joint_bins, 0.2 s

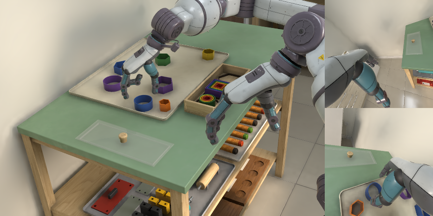R joints 130 32 -85 96 69 -68 42, 844 16 71, 0 0 -100, 90 43 0, 53, tips 22 8 153, 21 108 155, 9 54 93. L joints 122 95 -41 135 89 -102 57, 468 442 257, 0 0 -100, -94 -35 0, 119, tips 22 14 152, 30 -130 154, 6 -130 154. Torso joints 269. Base. Camera 435 1254 843, 22 -81 -54, -97 -22 -6

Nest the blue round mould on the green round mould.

125 132 128 132 125 130 129 113 128 128 128 128 128 128 128 128 128 128 128 128 128 128 127 128 255 128 128 128 128 128 128 128 128 128 128 128 128 128
